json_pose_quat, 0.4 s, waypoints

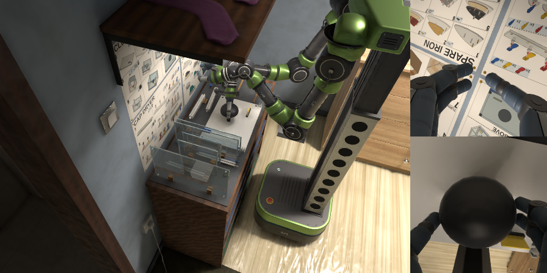R 500 55 918, 0 0 -100, 25 -97 0, 92, tips 0 -56 145, 12 52 147, -12 53 146. L 626 132 1197, 85 -43 -31, 35 89 -29, 16, tips 0 17 146, 12 -16 147, -12 -16 147. Base. Camera 185 1222 2105, 23 -60 -76, -93 -36 0
{"right": {"position": [0.500, 0.055, 0.918], "rotation": [0.001, -0.992, -0.128, 0.002], "gripper": 0.092, "thumb": [0.000, -0.056, 0.145], "index": [0.012, 0.052, 0.147], "middle": [-0.012, 0.053, 0.146]}, "left": {"position": [0.626, 0.132, 1.197], "rotation": [0.545, 0.063, 0.805, -0.225], "gripper": 0.016, "thumb": [0.000, 0.017, 0.146], "index": [0.012, -0.016, 0.147], "middle": [-0.012, -0.016, 0.147]}, "base": [0.000, 0.000, 0.000]}

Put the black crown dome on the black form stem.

{"right": {"position": [0.501, 0.055, 0.909], "rotation": [0.002, -0.992, -0.128, -0.003], "gripper": 0.077, "thumb": [0.000, -0.043, 0.146], "index": [0.012, 0.041, 0.147], "middle": [-0.012, 0.041, 0.147]}}
